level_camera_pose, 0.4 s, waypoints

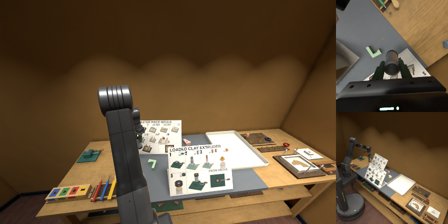R -223 570 659, 0 100 0, -84 0 55, 39. Base. Camera 796, 0 45 89, 100 0 0
R444643415500600500416500555039 B500500500

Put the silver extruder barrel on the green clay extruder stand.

R444642415500600500417501556029 B521584500
